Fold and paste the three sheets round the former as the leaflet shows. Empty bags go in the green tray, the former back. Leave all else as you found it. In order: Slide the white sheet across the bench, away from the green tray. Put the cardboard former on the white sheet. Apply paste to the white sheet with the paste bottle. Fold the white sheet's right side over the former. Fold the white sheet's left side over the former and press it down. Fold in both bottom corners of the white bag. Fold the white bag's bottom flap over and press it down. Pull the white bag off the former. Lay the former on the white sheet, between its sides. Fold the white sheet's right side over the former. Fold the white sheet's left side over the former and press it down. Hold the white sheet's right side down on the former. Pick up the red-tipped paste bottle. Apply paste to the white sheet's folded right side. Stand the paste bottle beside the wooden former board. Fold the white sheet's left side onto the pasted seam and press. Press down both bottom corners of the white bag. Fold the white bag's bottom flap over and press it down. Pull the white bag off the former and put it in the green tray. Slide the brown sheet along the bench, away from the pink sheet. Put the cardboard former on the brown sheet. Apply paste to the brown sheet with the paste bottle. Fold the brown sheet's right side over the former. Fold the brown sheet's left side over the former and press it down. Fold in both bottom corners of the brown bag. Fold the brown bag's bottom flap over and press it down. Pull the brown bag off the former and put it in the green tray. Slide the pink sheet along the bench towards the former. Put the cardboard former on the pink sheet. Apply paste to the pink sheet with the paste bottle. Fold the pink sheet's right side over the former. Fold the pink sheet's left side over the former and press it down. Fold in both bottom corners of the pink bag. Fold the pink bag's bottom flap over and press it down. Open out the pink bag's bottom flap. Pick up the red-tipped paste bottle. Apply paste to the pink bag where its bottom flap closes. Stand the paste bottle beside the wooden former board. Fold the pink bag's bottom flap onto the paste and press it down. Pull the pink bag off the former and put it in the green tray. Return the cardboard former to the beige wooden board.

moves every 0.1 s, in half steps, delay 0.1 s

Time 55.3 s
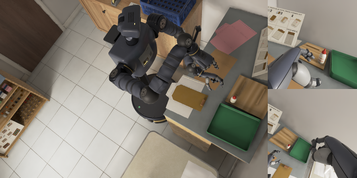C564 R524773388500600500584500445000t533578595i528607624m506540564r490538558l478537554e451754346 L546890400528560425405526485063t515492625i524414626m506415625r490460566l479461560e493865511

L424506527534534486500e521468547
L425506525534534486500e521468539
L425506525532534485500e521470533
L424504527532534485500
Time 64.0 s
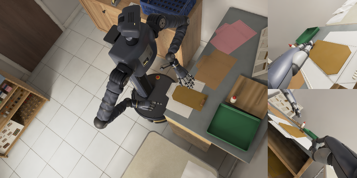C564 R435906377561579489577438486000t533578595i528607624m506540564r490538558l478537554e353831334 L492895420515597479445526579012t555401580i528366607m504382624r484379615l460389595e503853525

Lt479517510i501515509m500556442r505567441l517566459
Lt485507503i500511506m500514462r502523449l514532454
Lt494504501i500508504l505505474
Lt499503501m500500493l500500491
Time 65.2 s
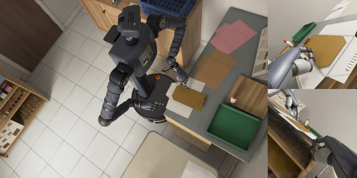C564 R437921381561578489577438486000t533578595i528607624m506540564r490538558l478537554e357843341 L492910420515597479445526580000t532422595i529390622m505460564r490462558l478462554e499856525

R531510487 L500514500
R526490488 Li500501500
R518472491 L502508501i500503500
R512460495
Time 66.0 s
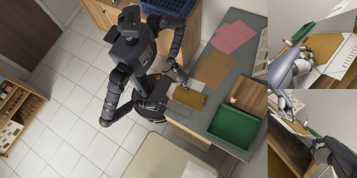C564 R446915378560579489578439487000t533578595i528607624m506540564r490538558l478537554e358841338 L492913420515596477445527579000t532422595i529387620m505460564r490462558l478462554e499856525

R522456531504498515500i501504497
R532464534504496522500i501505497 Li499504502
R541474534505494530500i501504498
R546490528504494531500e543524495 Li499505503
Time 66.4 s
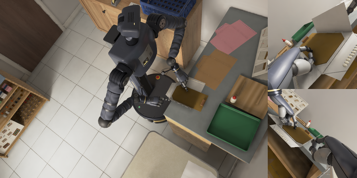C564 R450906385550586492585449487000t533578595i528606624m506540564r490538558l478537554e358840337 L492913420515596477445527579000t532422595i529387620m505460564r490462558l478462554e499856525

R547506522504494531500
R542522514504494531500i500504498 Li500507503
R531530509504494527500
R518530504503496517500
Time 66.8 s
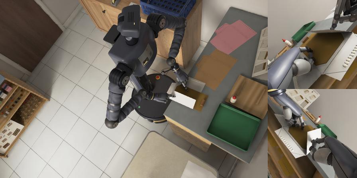C564 R460907391527596497596473490000t533578595i528606624m506540564r490538558l478537554e371848337 L492913420515596477445528579000t532422595i529388621m505460564r490462558l478462554e499856525

R509528500500498509500 Li499507503
R501522498 Li499508503
R496518498501500503500i501503498
Ri501503498
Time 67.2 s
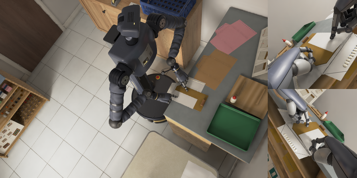C564 R461911391522597498597478492000t533578595i528607624m506540564r490538558l478537554e373849337 L492913420515596477445528579000t532422595i529388621m505460564r490462558l478462554e499856525

R500514496i502502498 Li500507502
Ri502502497
Li500508502
Ri501501497 L501504503
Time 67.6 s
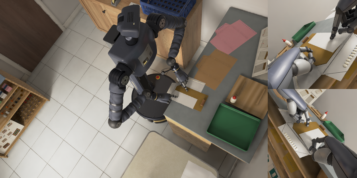C564 R461912391523597499597477491000t533578595i529611622m506540564r490538558l478537554e372849337 L492913420516596477445528579000t532422595i529389621m505460564r490462558l478462554e499856525

Ri501499498 L500492504i500509503
L497478510502500501500
Ri500498500 L489474526494500495500
Ri500497501 L481480546487500489500i500498499
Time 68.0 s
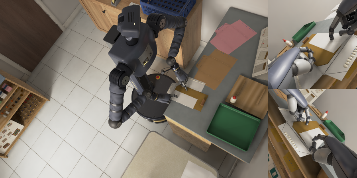C564 R461913391522598499597478491000t533578595i530612618m506540564r490538558l478537554e373849337 L491911421515596478445527579000t532422595i529396623m505460564r490462558l478462554e499855526

Ri499497502 L472494569480498486500i500494498e471470566
Ri499497503 L466508586475498483500i500494498e467464571
Ri499496503 L461516592473500482500i500496499e466462563
L460520589471502481500e470470547
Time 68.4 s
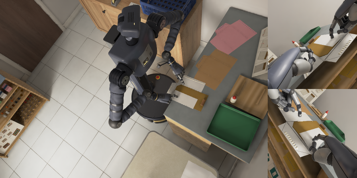C564 R461913391522598498597478491000t533578595i529613619m506540564r490538558l478537554e373849337 L485909437527589463449546573000t532422595i529392622m505460564r490462558l478462554e491847542

Ri500495502 L469528576475500483500e476486526
Ri500495503 L476538557482500487500
L488550532488500492500
L502558510495500497500
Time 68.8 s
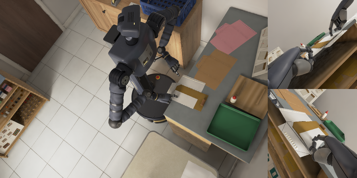C564 R461913391522598498597478491000t533578595i529612620m506540564r490538558l478537554e373849337 L479914451536579449455562564000t532422595i529390621m505460564r490462558l478462554e487845546

L515554492498500499500
Ri499494502 L525542481
L529520479
Ri499494503 L529498479
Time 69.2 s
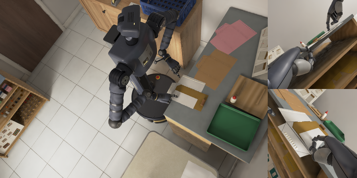C564 R461912391522597498597478491000t533578595i529611620m506540564r490538558l478537554e373849337 L482926449537576447456565563000t532422595i529390621m505460564r490462558l478462554e486851540

Ri499494503 L521480486
Ri499493503 L512466490
L505458494
L498454490
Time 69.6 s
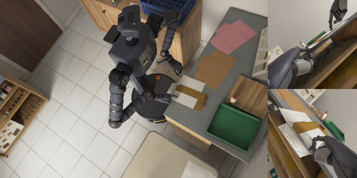C564 R461912391523597499597477491000t533578595i529611621m506540564r490538558l478537554e373849337 L486922447537577447456564563000t532422595i529391621m505460564r490462558l478462554e488850541

L493450483502500501500
Ri500493502 L488450476504500504500
L484452470512500508500i500499500
Ri500492502 L482456460519500512500
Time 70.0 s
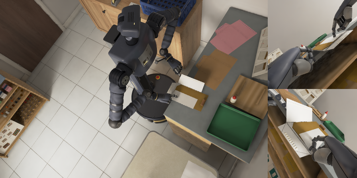C564 R461912391523597499597477491000t533578595i529611621m506540564r490538558l478537554e373849337 L484911443536578449455562564000t532422595i529391622m505460564r490462558l478462554e489846544

L485462450521500515500e505518480
L488470443523500516500
Ri499492503 L493482438525500517500
Ri499491503 L494492436527500518500
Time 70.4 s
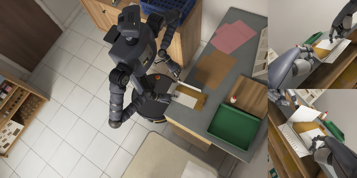C564 R462912391523597498597477491000t533578595i529610621m506540564r490538558l478537554e373849337 L480903432526590464448544573000t532422595i529390622m505460564r490462558l478462554e489853537

L493506438525502517500
L493518443521502515500
Ri499491504 L496528455514500512500e505530442
L495534470508500506500e502520461
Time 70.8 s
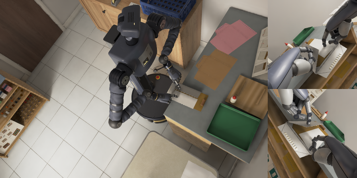C564 R462912391523597498597477491000t533578595i529610621m506540564r490538558l478537554e373849337 L479904421515597479445526579000t532422595i529390622m505460564r490462558l478462554e489861525

L495534484
Ri499492503 L496530494502500501500
L500524500
L504518502
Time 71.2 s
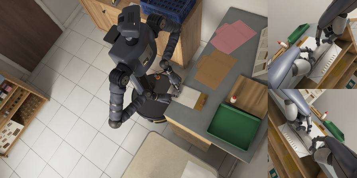C564 R462912391523597499597477491000t533578595i529610622m506540564r490538558l478537554e373849337 L478911416512598483444521580000t532422595i529389621m505460564r490462558l478462554e489864520

L504516502
hold
Ri500491502
Li500504501
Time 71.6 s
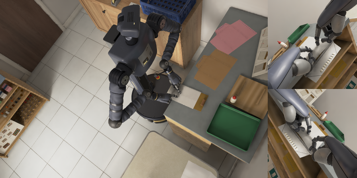C564 R461912391523597498597477491000t533578595i528611622m506540564r490538558l478537554e373849337 L477912416513597481444523580000t532422595i529387620m505460564r490462558l478462554e488864520

R499510497i500492502 L504512502505500503500
R507500499 Li500505502
R512488499i500492503
R509474500
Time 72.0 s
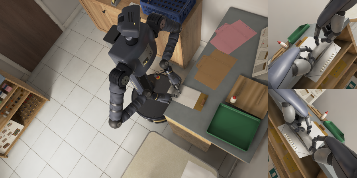C564 R462912391522597498597478491000t533578595i529608622m506540564r490538558l478537554e373849337 L477913416513597480445523580000t532422595i529387620m505460564r490462558l478462554e488864521

R510464498 Li500507503
R534474490500494500500i500505498 Li500508503
R560494483500486500500i500507498e550494480
R581504478500484500500e565494477 Li500509503
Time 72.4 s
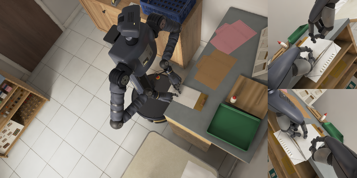C564 R468906390521598499598479495000t533578595i529605623m506540564r490538558l478537554e380849334 L477912416513597480445524580000t532422595i529387620m505460564r490462558l478462554e488864521

R586506476500482500500i500503499
R574508481502484501500 Li500509503
R556512486502488501500
R530520490500494500500 Li499509503
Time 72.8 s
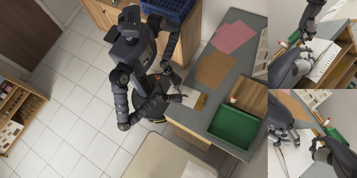C564 R485908386521598502598479507000t533578595i529610621m506540564r490538558l478537554e393847331 L478912416513597480445524580000t532422595i529389621m505460564r490462558l478462554e488864521

R505526494
R497526496
R497522496 Li499509503
L504514502
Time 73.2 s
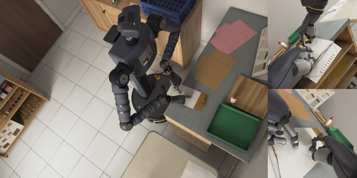C564 R487912385521598502597479508000t533578595i529611621m506540564r490538558l478537554e393849332 L478912416513597480445524580000t532422595i529389621m505460564r490462558l478462554e488864521

R503514495i500497501 L504512500i499510504
R508512493i500496502 L507512499
R509510491 L511514496
R513512488i499496502 L516514495
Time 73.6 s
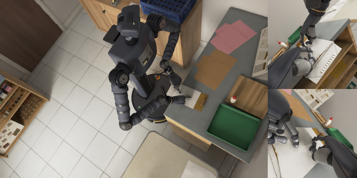C564 R487912385523597502597477509000t533578595i530611621m506540564r490538558l478537554e392849332 L478912416513597480445524580000t532422595i529391622m505460564r490462558l478462554e489864520

R516512486 L520516492
R520512483 L523516489
R521512481i497496501 L523516489i499507502
R521512481 L523516489
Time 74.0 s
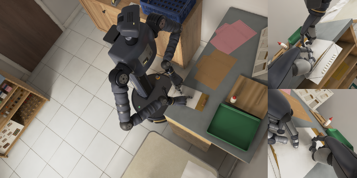C564 R490912383523597503597477509000t533578595i531611621m506540564r490538558l478537554e395848332 L481912414513597480445524580000t532422595i529392622m505460564r490462558l478462554e490864519

R521512481 L523516489i499506502
R519512480i496496502 L523516489
R519512480i496495502e523492494 L525516490i498505501e518498482
R519514480 L526518488
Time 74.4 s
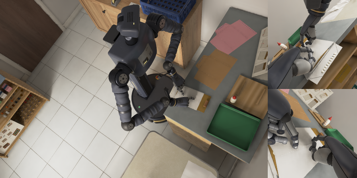C564 R494912381523597503597477509000t533578595i530610621m506540564r490538558l478537554e397848331 L484912411513597479445524580000t532422595i530394623m505460564r490462558l478462554e492864517

R518514482i497496502 L524518488i498502501
R512512486i497495502 L520516492i498502501
R511512487i498495503 L516516495
L514514498i498503501
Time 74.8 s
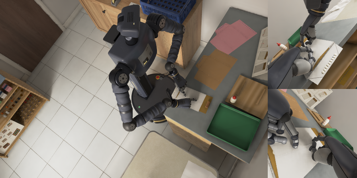C564 R497912378523597503597477509000t533578595i528612621m506540564r490538558l478537554e400847330 L488912409513597480445524580000t532422595i529391621m505460564r490462558l478462554e494863515

R504512493i499494503 L512514499
Ri499495502 Li498504502
R503514495i499496501 Li497504502
Li497503502
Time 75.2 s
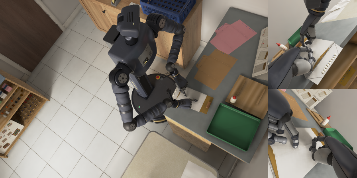C564 R498912378523597503597477509000t533578595i528612621m506540564r490538558l478537554e400847330 L489912408513597480445524580000t532422595i529391621m505460564r490462558l478462554e495863515

Ri499495502
Ri499493502 Li498502501
Li498502501
hold
Ri499492503
Li498502501
Ri500492503
Li498501500
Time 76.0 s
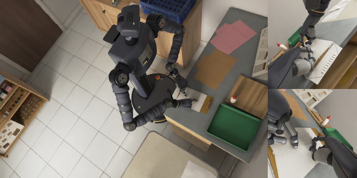C564 R498912378523597502597477508000t533578595i529611621m506540564r490538558l478537554e400847330 L488912408513597480445524580000t532422595i529391622m505460564r490462558l478462554e495863515

hold
Ri499492503
hold
Ri499492503
Ri499491503
hold
Li498502501
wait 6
Ri498491503 Li498502502
hold
hold
Li498500500
R500512496 L509514500
R505502498 L511504492
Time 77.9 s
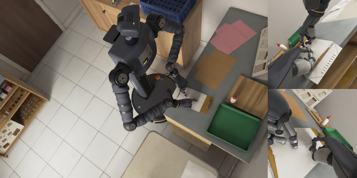C564 R498912378523597502597477508000t533578595i528610621m506540564r490538558l478537554e400847330 L488912409513597480445524580000t532422595i529391622m505460564r490462558l478462554e495863515

R512488499 L513488487
R511474501i499493502 L510472489
R499464502499500502500i500496501 L500462500i500501500
R466474510498502495500i501505498 L485470521500500500500i502500500
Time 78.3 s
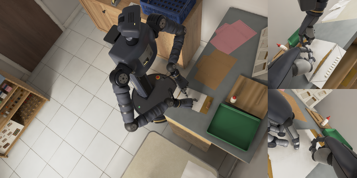C564 R500909377521598502597479508000t533578595i527602624m506540564r490538558l478537554e402845329 L490909407512598482444521580000t532422595i527390622m505460564r490462558l478462554e496863512

R431492517499506488500i501508498 L474484543496500498500e493488537
R408502523500510482500i501507498e400516521 L463492560497498496500i501499499e487484554
R400502526499510479500 L460492567497500496500
R396504528500510478500i500501499 L464494563496500498500
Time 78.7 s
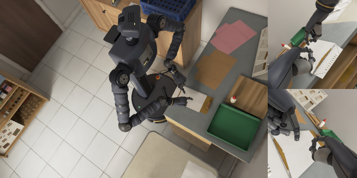C564 R488906381529596501596471504000t533578595i528609622m506540564r490538558l478537554e388846331 L485904415513597481444523580000t532422595i529391622m505460564r490462558l478462554e495861520

R394504528500510478500 L470496550496500498500
R394504528500510478500e395486539 L484498528
R397506527499510479500e412478532 L496500509
R407506525500508482500e430478528
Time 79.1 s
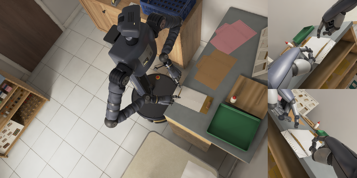C564 R465906386544590498590456497000t533578595i529609621m506540564r490538558l478537554e364846339 L479903426515597479445526579000t532422595i528390621m505460564r490462558l478462554e491857530

R422504521501508485500e450480520
R453502512501504489500
R484502505
hold
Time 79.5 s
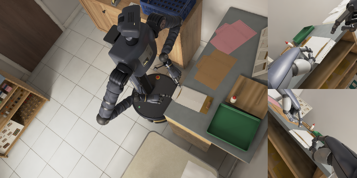C564 R449906390554584495584446493000t533578595i529610621m506540564r490538558l478537554e353842343 L479903426515597479445526579000t532422595i528390621m505460564r490462558l478462554e491857530

hold
L497524501
R499504502498500499500 L493548501
R496530507499500493500 L495548502
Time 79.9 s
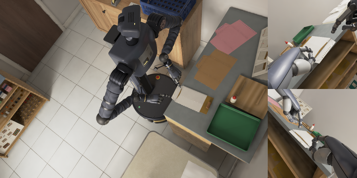C564 R449906390554584496584446493000t533578595i529610621m506540564r490538558l478537554e353842343 L479905426515597479445526579000t532422595i528390621m505460564r490462558l478462554e490857530

R494558513498500486500 L497536501e496506496
R499568511499500488500 L500524500e500504496
R508562506501500494500 L500516500e499502497
R519542498 L500510500e499502497
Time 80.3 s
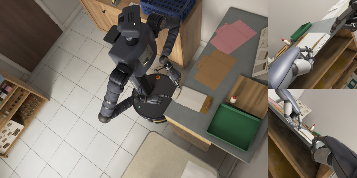C564 R449916392560580495579439493000t533578595i529610621m506540564r490538558l478537554e354848348 L478913426515597479445526579000t532422595i528389621m505460564r490462558l478462554e489859529

R523518494 Le499502497
R519492494 Li501502501
R512474495499500506500
R508470497501500516500 Li501503502
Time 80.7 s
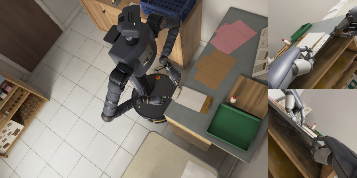C564 R453921392561579495579439493000t533578595i529609621m506540564r490538558l478537554e357852350 L478914426515596478445527579000t532422595i528388620m505460564r490462558l478462554e488859529

R507468499502500523500
R511470496502500532500 Li501505502
R513472496504500540500
R513476496505500543500e536494464 Li501505502
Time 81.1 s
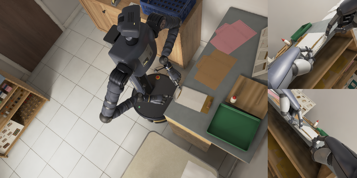C564 R455914391543590496590457492000t533578595i528609621m506540564r490538558l478537554e357848345 L478914426515596478445527579000t532422595i529387620m505460564r490462558l478462554e488859529

R511480496504500545500 Li500506503
R501492498504498540500 Li500507503
R493506501504498531500 Li500506502
R490518497502500519500 L499502502i500505502
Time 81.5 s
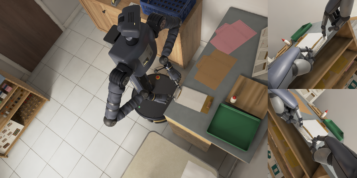C564 R455911390514599499599486492000t533578595i529610621m506540564r490538558l478537554e366848339 L478914425515596477445527579000t532422595i529388621m505460564r490462558l478462554e488859529

R487526496 L499494502i500505502
R485536495i500498501 L497488505499500497500i500506502
R487540496i500493504 L496484509492500494500i500506501
R489538495i500489506 L489494517480498486500i500499499
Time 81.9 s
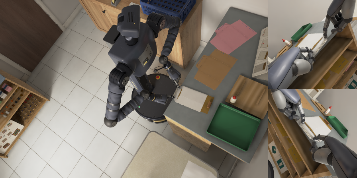C564 R453913391513599500599487492000t533578595i529620616m506540564r490538558l478537554e364847340 L477912426517596476445529578000t532422595i529394623m505460564r490462558l478462554e488858531

Ri500485507 L483512525469498478500i500496499e468492533
Ri499481509 L478526529463500475500i500495499e468496524
Ri499479509 L479532528465502476500e472502511
Ri499478509 L486540515475502483500
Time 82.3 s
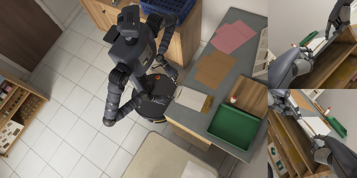C564 R452914390516599500598484492000t533578595i530623615m506540564r490538558l478537554e363847340 L474913431530586458451552570000t532422595i529391622m505460564r490462558l478462554e482857536

Ri499476510 L496548500486500493500
L510538489495500497500
Ri499476510 L520520483
Ri499475509 L520500483502500501500
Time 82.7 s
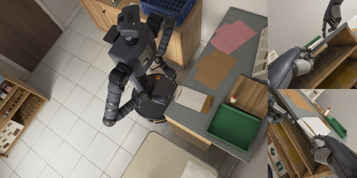C564 R453914390516599500598484492000t533578595i530621616m506540564r490538558l478537554e363847340 L473921431537577447456564563000t532422595i529390622m505460564r490462558l478462554e479860533

Ri499475509 L513482488503500504500
Ri498474509 L508470493510500507500
Ri498472509 L507468495519500512500i500499499
Ri498471509 L508468493527500518500
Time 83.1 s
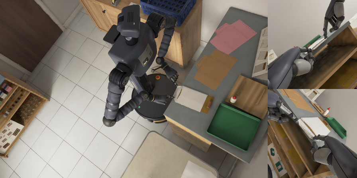C564 R453913390517599500598484492000t533578595i530619617m506540564r490538558l478537554e363847340 L475919429535579450455561565000t532422595i529390622m505460564r490462558l478462554e480859533

Ri498469509 L512470490533498523500e521492502
Ri497468509 L516474490535500524500
Ri497466509 L521478493535502524500
Ri497465509 L517486497533500523500i500501500
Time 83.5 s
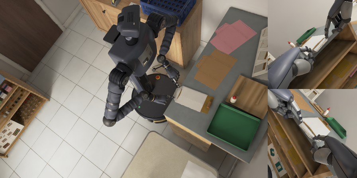C564 R453913390517599501598483492000t533578595i530617618m506540564r490538558l478537554e363847340 L477912428519594473446533577000t532422595i529389621m505460564r490462558l478462554e487857533

Ri497464509 L511494501531500522500
Ri497464508 L504506504523500516500
Ri497465508 L501518507512500508500i499501501
Ri496465508 L496528512i499502501
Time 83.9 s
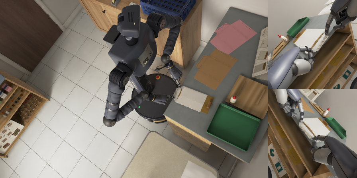C564 R454913390517599501598483492000t533578595i530616619m506540564r490538558l478537554e363847340 L479911429506599491443511581000t532422595i530388620m505460564r490462558l478462554e491857530

Ri496464507 L496538516i499502502
L500540513i499504502
L502536510i499509504
L504532506i499512506
